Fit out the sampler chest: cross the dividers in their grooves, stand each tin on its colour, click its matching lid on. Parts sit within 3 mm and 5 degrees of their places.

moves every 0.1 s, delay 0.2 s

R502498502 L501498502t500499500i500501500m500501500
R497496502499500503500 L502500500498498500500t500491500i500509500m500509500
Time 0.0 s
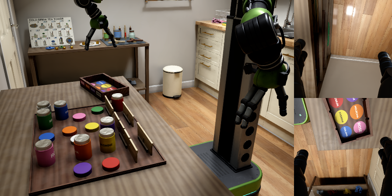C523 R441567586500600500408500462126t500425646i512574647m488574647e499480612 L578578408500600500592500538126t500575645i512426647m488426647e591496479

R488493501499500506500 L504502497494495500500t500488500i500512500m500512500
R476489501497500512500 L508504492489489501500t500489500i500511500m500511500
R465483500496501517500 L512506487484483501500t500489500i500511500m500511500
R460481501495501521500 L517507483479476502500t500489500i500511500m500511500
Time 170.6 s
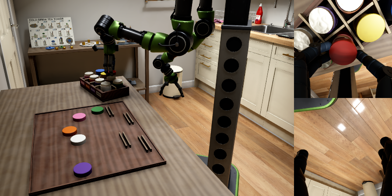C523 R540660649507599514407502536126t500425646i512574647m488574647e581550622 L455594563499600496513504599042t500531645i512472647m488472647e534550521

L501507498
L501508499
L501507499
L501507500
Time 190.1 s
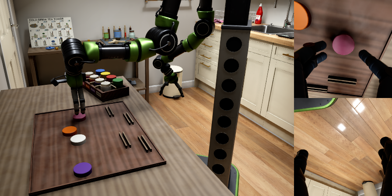C523 R540660649507599514407502536126t500425646i512574647m488574647e581550622 L432605482502600496462504592059t500538646i512462647m488463647e514546508

L501521501
L501512501
L501505500500500501500
L501501500
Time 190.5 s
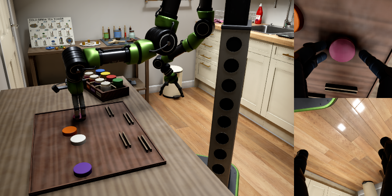C523 R540660649507599514407502536126t500425646i512574647m488574647e581550622 L432613482501600497462504592059t500538646i512462647m488463647e514546508

Lt500501500
hold
Lt500496500i500504500m500504500
Lt500495500i500511500m500505500
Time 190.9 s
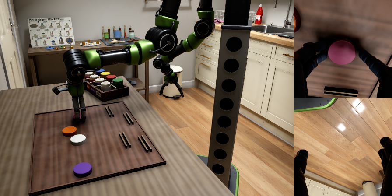C523 R540660649507599514407502536126t500425646i512574647m488574647e580550622 L432614482500600497462503592058t500538646i512462647m488463647e514546508

Lm500505500
Lt500495500i500505500m500505500
Lt500495500i500503500m500506500
Lt500495500
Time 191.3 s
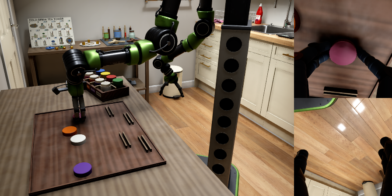C523 R540660650507599514407502536126t500425646i512574647m488574647e580550622 L431614483500600497462503592049t500535646i512471647m488468647e514546508

Lt500498500
Lt500485496i500511497m500511497
Lt500472490i500521493m500521493
Lt500466486i500525491m500526491
L501498501t500471489i500523493m500524492
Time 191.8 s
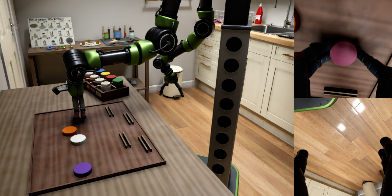C523 R540660649507599514407502536126t500425646i512574647m488574647e581550622 L432614482500600497462503592043t500532645i512473646m488471647e514546508

L501485502t500473491
L500469507500501500500t500475492i500521494m500524493
L499452519500504500500t500476492m500523493
L498443535500507500500t500476493i500520494m500522493
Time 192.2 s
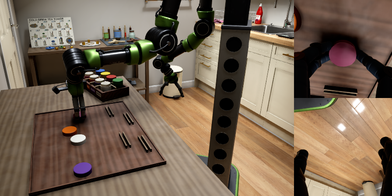C523 R540660649507599514407502536126t500425646i512574647m488574647e581550622 L432612483501600497462503592041t500530644i512474646m488471647e514546508

L497446553500511500500t500477493i500519494
L496456567500514500500m500521494
L494469576500516499500t500478494
L494479581500517499500
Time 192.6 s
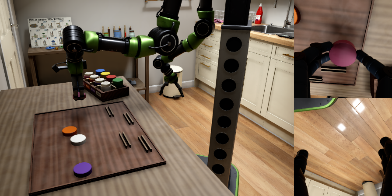C523 R540660649507599514407502536126t500425646i512574647m488574647e581550622 L430592498500600496473504596041t500530644i512474646m488471647e516547513

L493487583500517499500
L493493584501517500500
L493497584501517500500i500518495m500520494
L493499584501517500500
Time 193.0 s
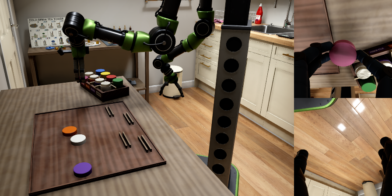C523 R540660649507599514407502536126t500425646i512574647m488574647e581550622 L428586527500600495493505600041t500531644i512474646m488471647e514547519

L493501584501517500500
L493503584501516500500
L494507582501514500500
L494511577500512500500
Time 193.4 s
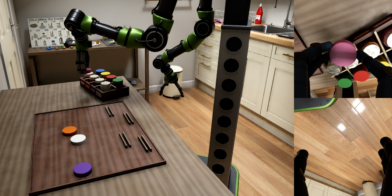C523 R540660649507599514407502536126t500425646i512574647m488574647e581550621 L425587556500600495513505599041t500531644i512474646m488471647e507545526

L496516561501509501500
L497519541501506501500
L499515521
hold
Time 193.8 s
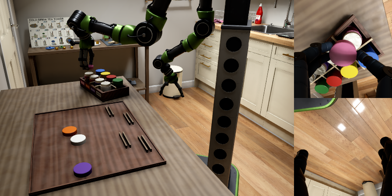C523 R540660650507599514407502536126t500425646i512574647m488574647e581550621 L424591577499600495524505597041t500531644i512474646m488471647e502542532

hold
hold
hold
hold
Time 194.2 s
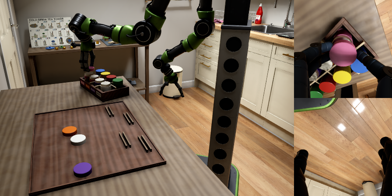C523 R540660649507599514407502536126t500425646i512574647m488574647e581550621 L424594581499600496526504597041t500531644i512474646m488471647e500542534

L499503499
L497505498
L497507498
L499508498
L500507499
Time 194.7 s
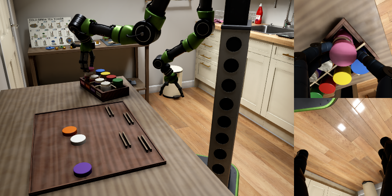C523 R540660650507599514407502536126t500425646i512574647m488574647e581550621 L423595580498600496525504597041t500531644i512474646m488471647e500541534

L501507499
L501506500
L501506500
L501506500
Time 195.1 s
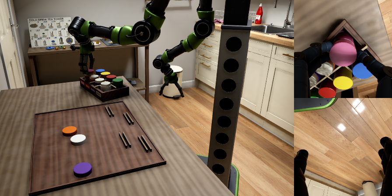C523 R540660650507599514407502536126t500425646i512574647m488574647e581550621 L423597580499600496525504597041t500531644i512474646m488471647e500541534

L501505500
hold
hold
hold
